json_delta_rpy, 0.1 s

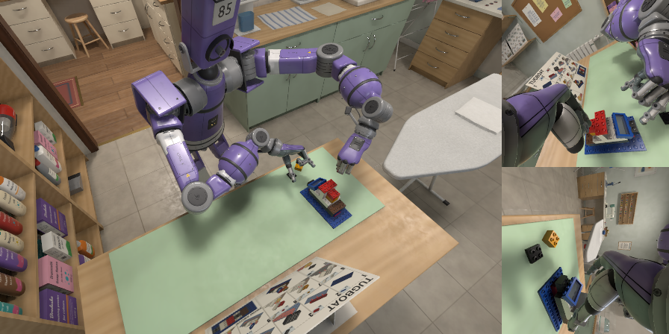R 458 91 980, 78 -8 -62, 10 99 0, 62, tips 15 -6 125, 15 99 125, 7 43 75, -10 40 66. L 569 137 1048, 0 -7 -100, -14 99 -7, 0, tips 21 -44 80, 18 -48 125, 6 -44 75, -10 -40 67. Base. Camera 733 -429 1729, -45 42 -79, 71 71 -3

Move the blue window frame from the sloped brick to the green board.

{"right": {"position": {"x": 5.6, "y": 7.0, "z": -3.0}, "rotation": {"roll": -0.4, "pitch": -2.5, "yaw": -1.6}}, "left": {"position": {"x": 0.7, "y": 1.8, "z": 0.4}, "rotation": {"roll": 0.9, "pitch": -0.2, "yaw": -3.9}}}
